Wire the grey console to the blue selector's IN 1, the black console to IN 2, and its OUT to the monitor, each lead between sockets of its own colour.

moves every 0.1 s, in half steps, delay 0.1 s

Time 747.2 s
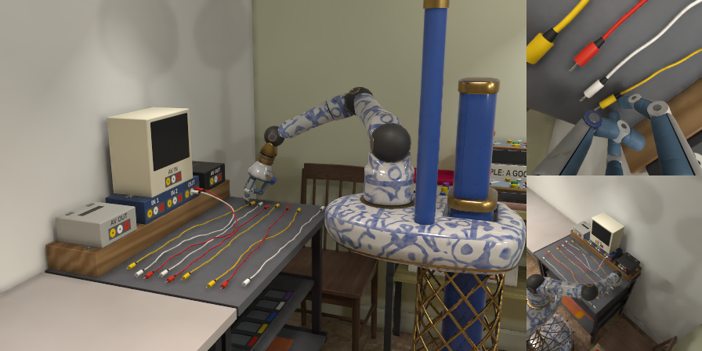C514 R487640735463593501407463502024t500529602i513507644m485509646e583551711

R499482498500528493500
R498490497499534491500
R499492496498534489500
R498492497498534489500
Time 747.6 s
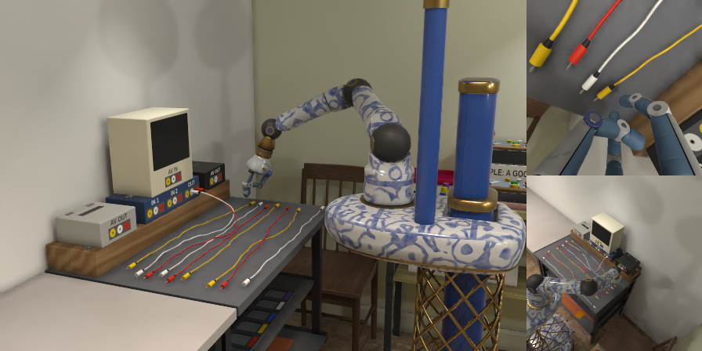C514 R487636734468595507408468521026t500528602i515508646m485509646e578544708

R499492498499536491500
R499492498497536492500
R498492497496534491500
R499492498496534491500
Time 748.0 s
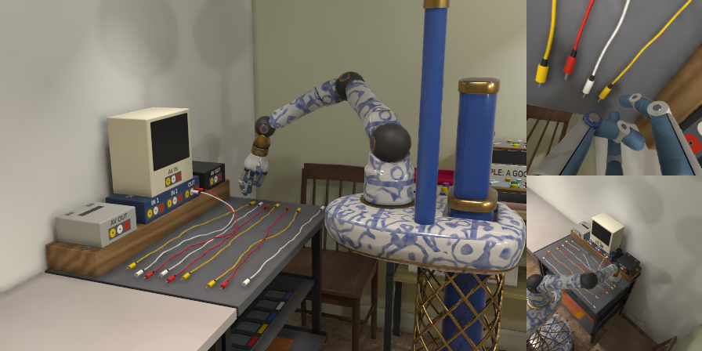C514 R487635734477597512415474546026t500529602i515508646m485509646e571539705

R499494498496534491500
R496494498495534493500
R497494499495534493500
R499494498493536493500
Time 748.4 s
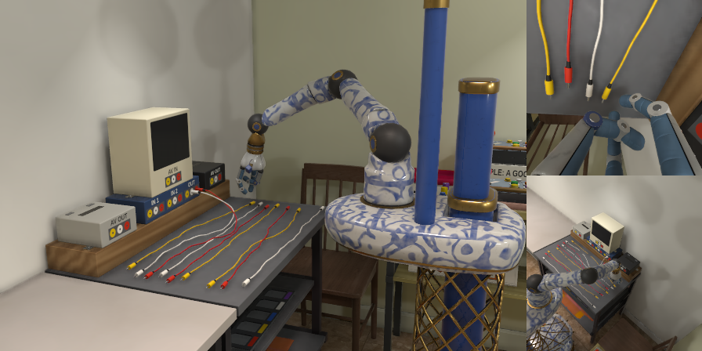C514 R487633733487598513429481568026t500528602i515508646m485509646e565538703

R499492498493534493500
R497494499494534495500e484510499
R498494501494534495500
R500496500492534496500e489516502
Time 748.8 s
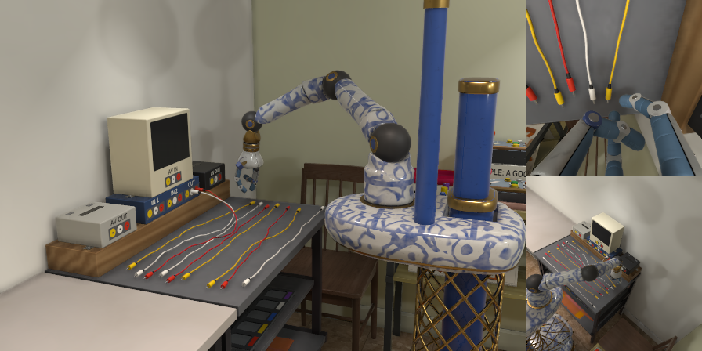C514 R487632733494599510449488585026t500529602i515508646m485509646e561540702

R500496500492534496500
R501496502492534496500
R500496500492534498500
R501496502492536498500
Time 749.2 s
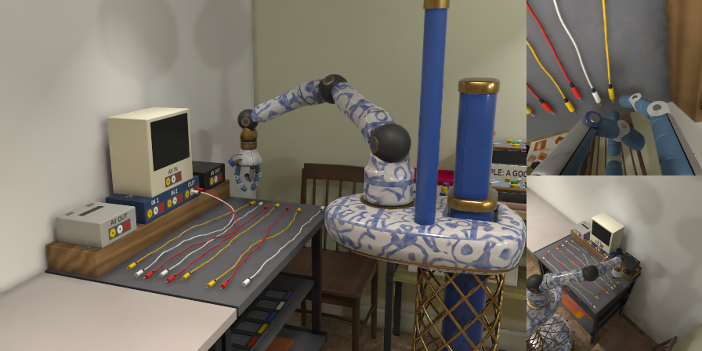C514 R487631733499600504473496596026t500529602i515508646m485509646e559542702

R504498502492536498500
R503500501492534498500
R504500502490534500500
R502500503491534501500
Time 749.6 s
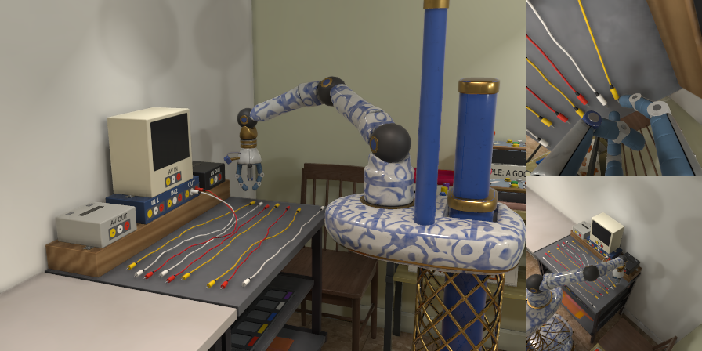C514 R488631733500600497500503600026t500529602i515508646m485509646e558544702

R504500502491534501500
R506500501491534501500
R505500504492534503500
R504500502492532503500
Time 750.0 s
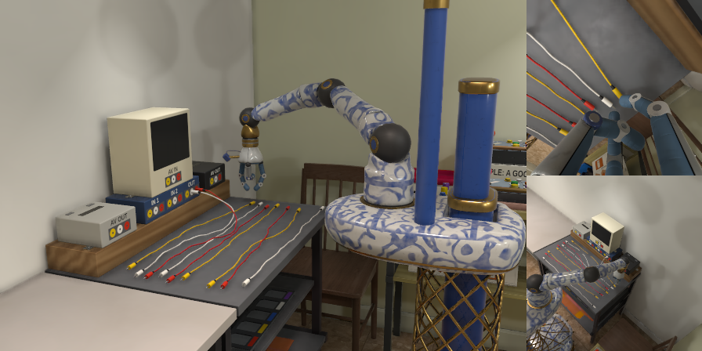C514 R488631734497600490526510596026t500529602i515508646m485509646e559545703

R504500502492528503500
R504500502494524502500
R504500502497520502500
R503500501497516502500
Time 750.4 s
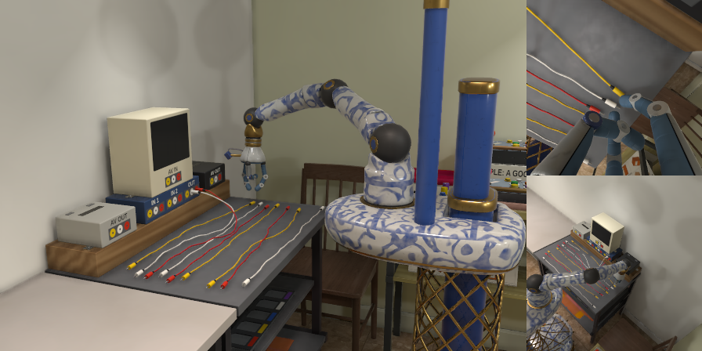C514 R489631734493599486545515588026t500528602i515508646m485509646e562545704

R503500501497512502500
hold
R500500500500502500500
hold
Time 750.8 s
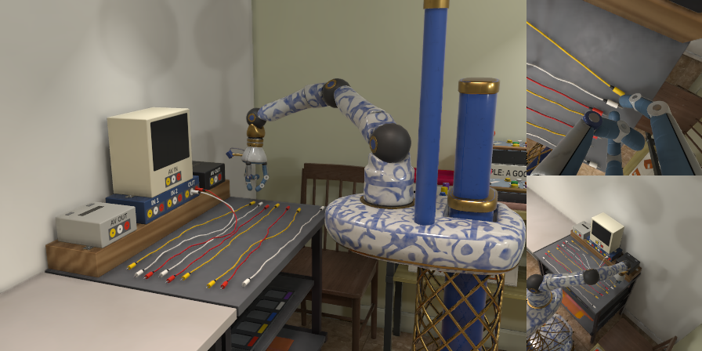C514 R490631734491598485551517584026t500529602i515508646m485509646e562545705

hold
hold
hold
Rt500499504
Rt500489520
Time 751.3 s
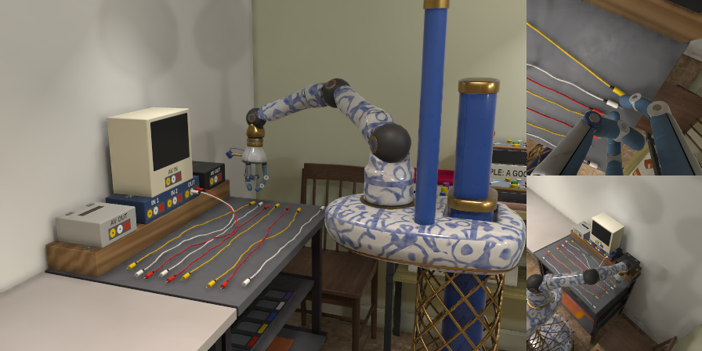C514 R489631734491599485552517584026t500528603i515508646m485509646e562545704

Rt500487522
Rt500485522
Rt500485515
Rt500485511
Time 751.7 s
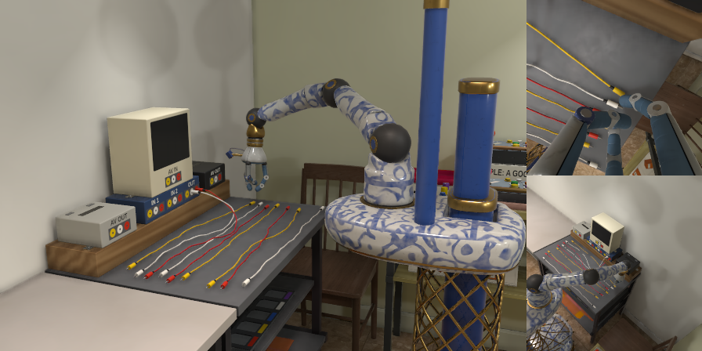C514 R489631734491599485552517584015t500512629i515508646m485509646e562545704

Rt500488506
Rt500490503
Rt500491502
Rt500491502
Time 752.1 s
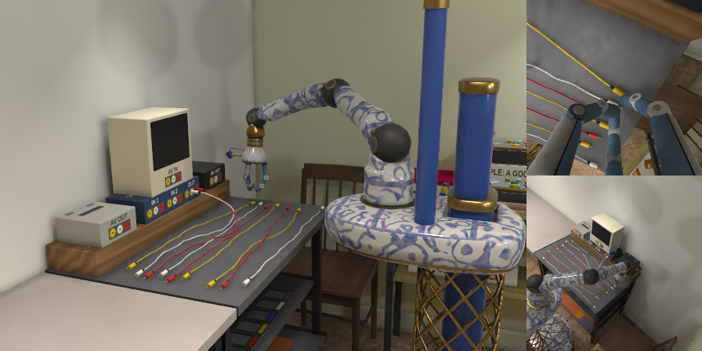C514 R489631734491599485552517584008t500498635i515508646m485509646e562545704

Rt500491501
Rt500485506
Rt500480508
Rt500479508i495497500m505497500
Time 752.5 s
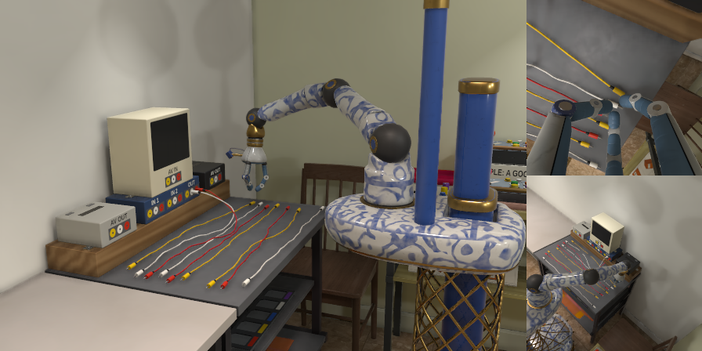C514 R489631734491599485552517584019t500482641i515508646m485509646e562545704

Rt500484505
Rt500491503
Ri498499500
Ri499500500
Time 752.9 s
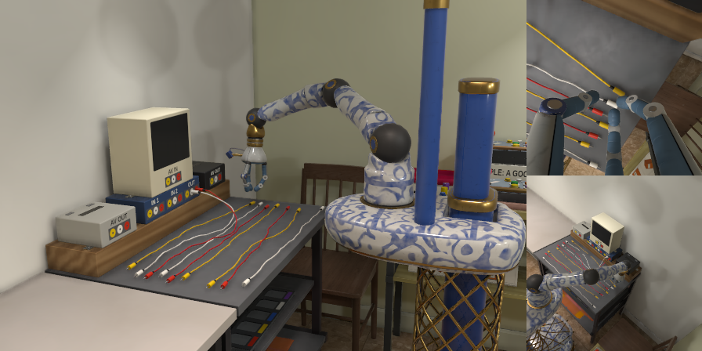C514 R489631734491599485552517584022t500466647i510506647m490506646e562545704

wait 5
R494512492
R489526484500502500500
R485534481500504500500
R486536483
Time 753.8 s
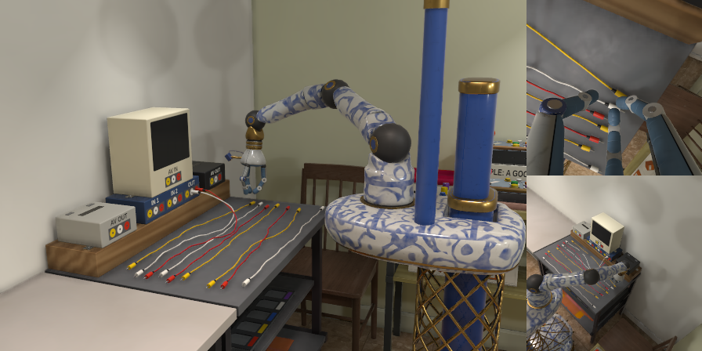C514 R488635732491599485553517583022t500466647i510506647m490506646e561547705

R489536488
R495530493
R499522498
R500518500
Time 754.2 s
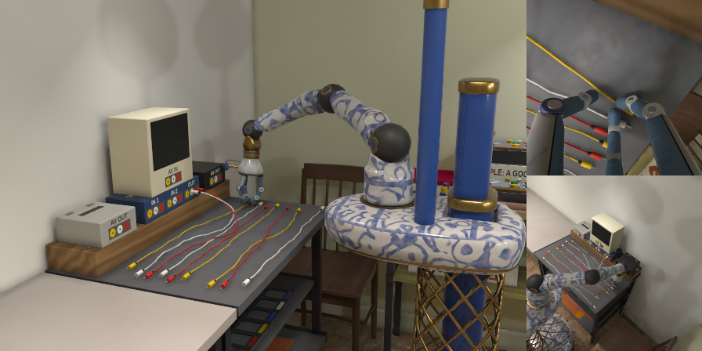C514 R486642730491599485553517583022t500466647i510506647m490506646e559551705

R500510500
hold
Rm501501501
Ri501501501
Ri501501502
Ri501502502m500501502
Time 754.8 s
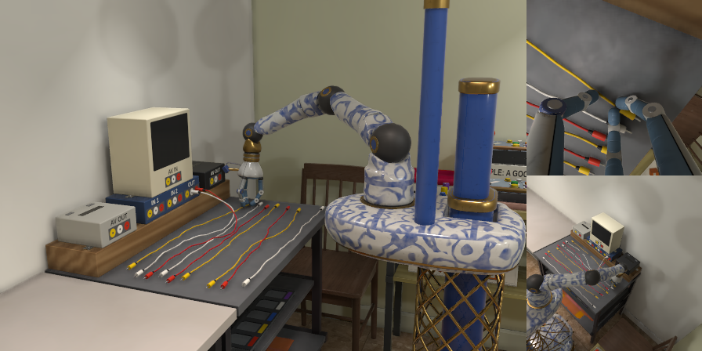C514 R486644730491599486553517583022t500466647i510505647m490506647e559551705

hold
Rm500502501
hold
hold
R500504500
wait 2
Ri488493493m512493493
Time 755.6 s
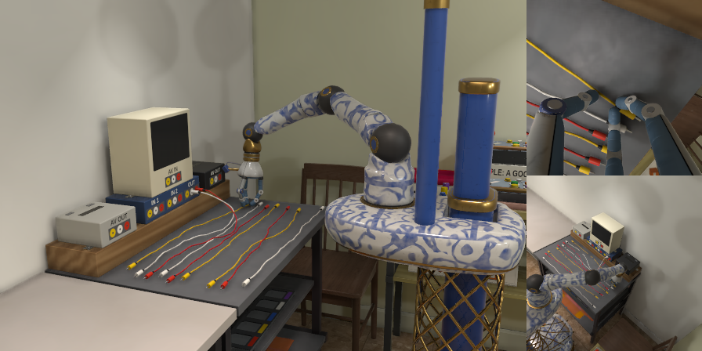C514 R486644730491599486553517583021t500466647i510506647m490506647e559551705

Ri487492492m512493492
Ri488493493m511493493
Ri491498496m508498496
Ri492501497m508501497
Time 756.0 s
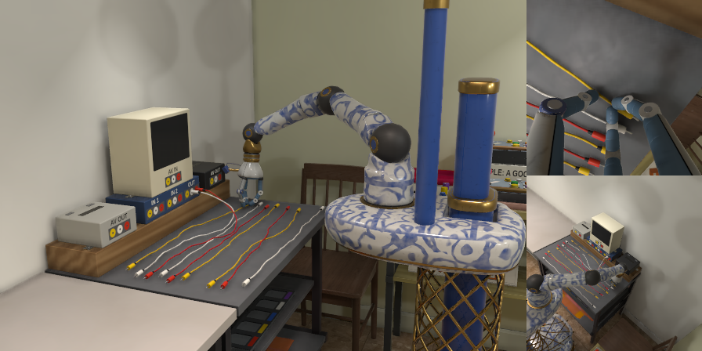C514 R486644730491599485553517583017t500466647i507500645m492501645e559551705

Ri493502497
hold
hold
hold
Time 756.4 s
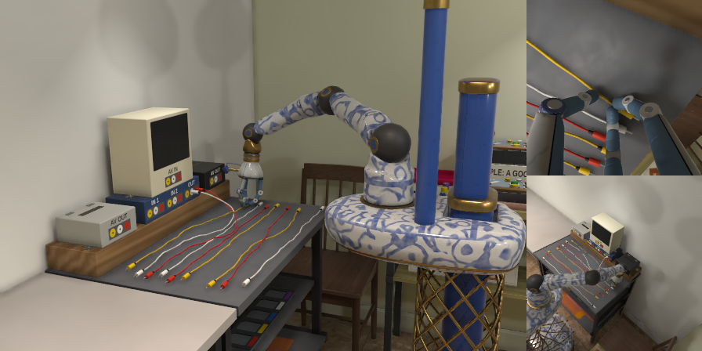C514 R486644730491598485553517583017t500466647i508502645m492502645e559551705

hold
hold
R500478500
R499456498
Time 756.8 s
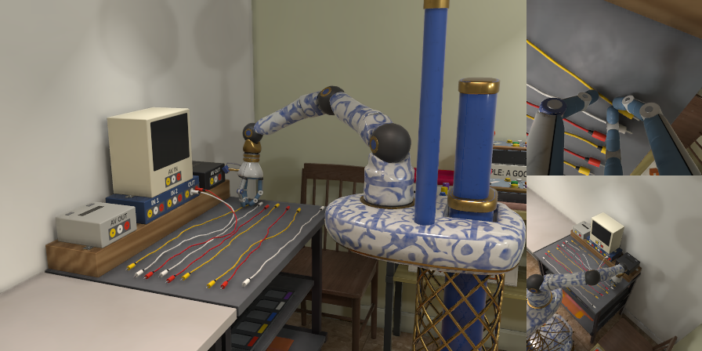C514 R486642730491599485553517583017t500466647i508502645m493502645e559550705

R497442492501488497500
R493434486501476494500
R490434478502468492500
R488438472502464492500
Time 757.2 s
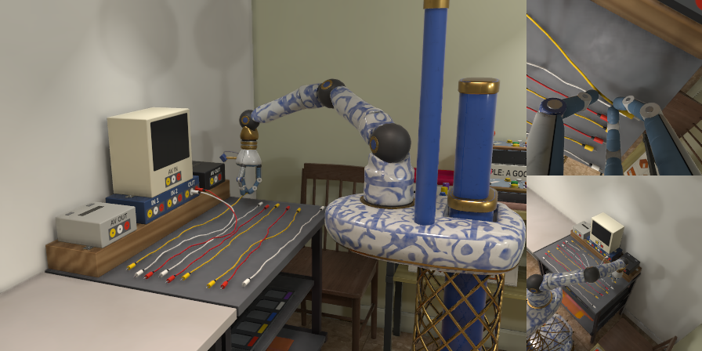C514 R485628727496599486540515591017t500466647i508502645m493502645e558544702

R487444470502464492500
R487446470502466492500e481486484
R488448469504464492500e478486486
R486450469504464492500
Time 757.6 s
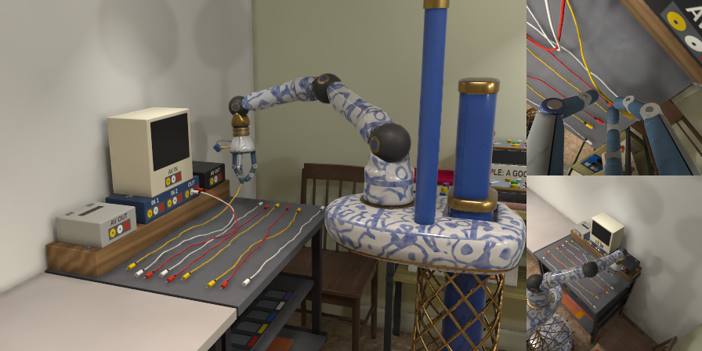C514 R482616720506599489514510598017t500466647i508502645m493502645e553540698

R486452469504464492500
R487456467504466492500
R486458466505466494500
R484460463505464494500
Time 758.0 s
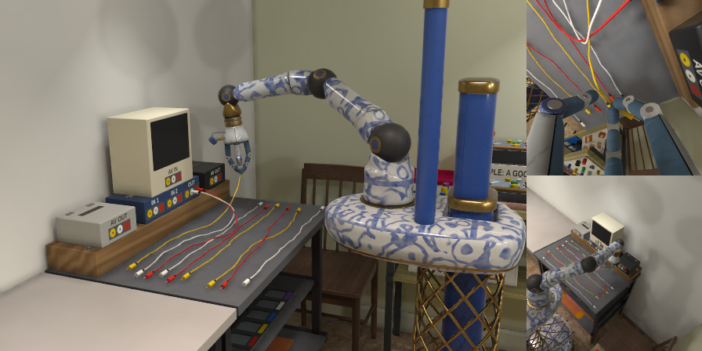C514 R479606713513599495488506599017t500466647i508502645m493502645e549535693

R483466461505464494500
R483472458505464494500
R480480453507464495500
R478488450507466495500
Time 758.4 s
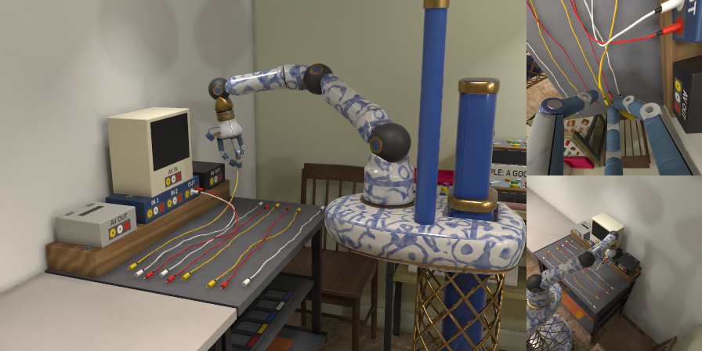C514 R476600704517598505461502592017t500466647i508503645m493502645e545531688

R478500450507466495500
R479512452506464498500
R479522452506464498500
R480528453506466498500
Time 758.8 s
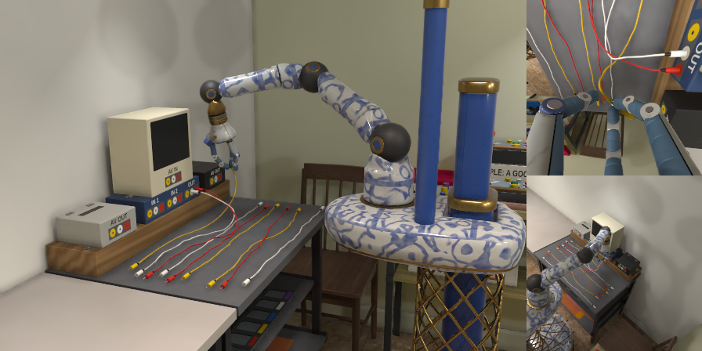C514 R471602693517597515438499578017t500466647i508503645m493502645e541530684

R478534454507464500500
R478538457507464500500
R473540458507466500500
R466544461507466500500
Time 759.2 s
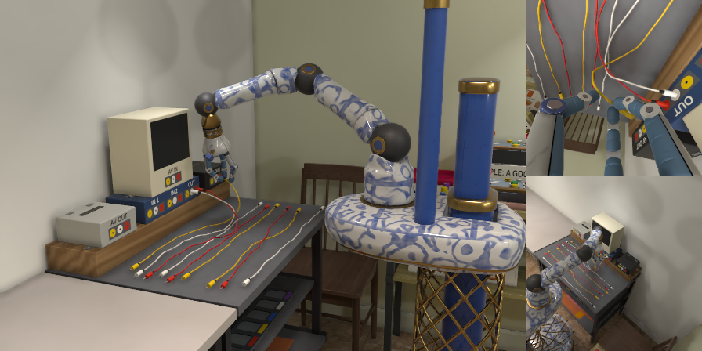C514 R465611683512596525419495558017t500466647i508503645m493502645e536532681

R458548471506474501500e464540491
R450550484504486502500e460556491
R450542501501494502500
R455532512
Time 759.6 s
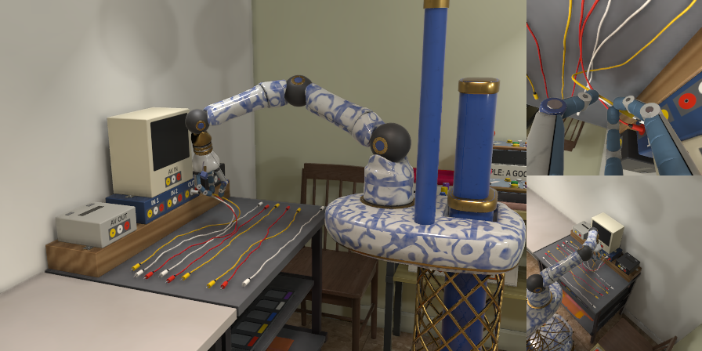C514 R455621680509595529412494547017t500466647i508503645m493503645e527543677

R464522515
R475516513
R487508506
hold
